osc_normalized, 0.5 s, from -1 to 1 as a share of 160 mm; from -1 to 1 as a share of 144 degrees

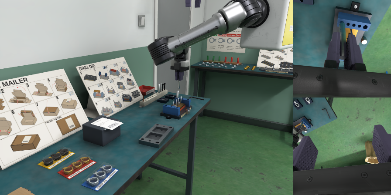R 598 -170 1394, 0 0 -100, 0 -100 0, 94. L 405 185 971, 0 0 -100, -96 -28 -1, 11. Base. Camera -418 1217 1271, 69 -65 -31, -68 -73 0

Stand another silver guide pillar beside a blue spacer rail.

[0.000, 0.000, 0.000, 0.000, 0.000, 0.000, -1.00, -0.392, 0.025, -0.232, 0.000, 0.000, 0.000, 1.00, 0.000, 0.000, 0.000]
